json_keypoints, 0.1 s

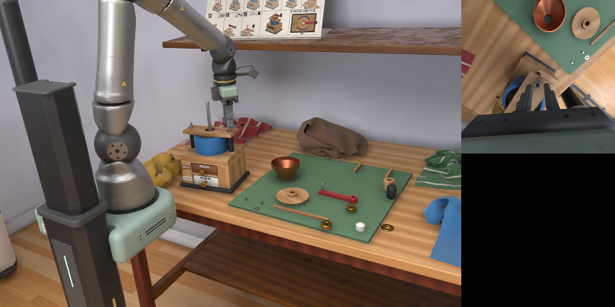R 394 -108 213, 0 0 -100, -71 -71 0, 22. Base. Camera -669 -827 649, 76 52 -39, 53 -84 -8
{"arm": {"points": [394.4, -107.5, 332.8, 409.0, -92.8, 212.7, 379.4, -122.6, 212.8]}, "base": [0.0, 0.0, 0.000]}

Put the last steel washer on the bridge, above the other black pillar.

{"arm": {"points": [377.6, -128.3, 353.4, 392.1, -113.5, 233.3, 362.4, -143.3, 233.5]}}
